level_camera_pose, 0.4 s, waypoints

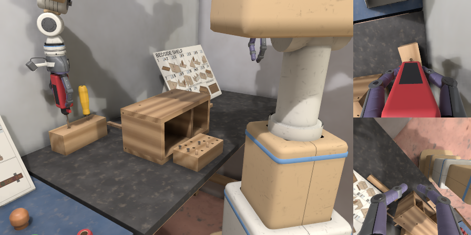R 292 152 1022, 0 100 0, 20 0 -98, 20, tips 0 -18 146, 0 18 147. L -365 266 843, 0 100 0, -75 0 66, 34, tips 0 24 145, 0 -27 146. Base. Camera 430, 0 36 93, 100 0 0
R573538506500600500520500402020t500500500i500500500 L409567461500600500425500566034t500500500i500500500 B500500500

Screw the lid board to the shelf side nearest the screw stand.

R573538506500600500519500402020 L416549461500600499425500566019t500456471i500560453
